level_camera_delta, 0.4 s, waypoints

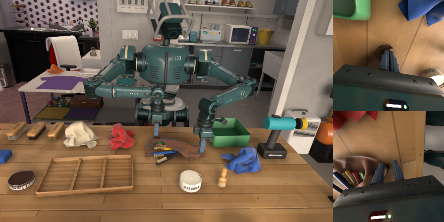R -19 580 984, -1 100 0, -2 0 100, 24. L 187 571 840, 0 100 1, 3 1 -100, 3. Base. Camera 604, 2 43 90, 100 -6 0

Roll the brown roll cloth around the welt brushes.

R499492497500500500503 L500500500500500500497 B500500500
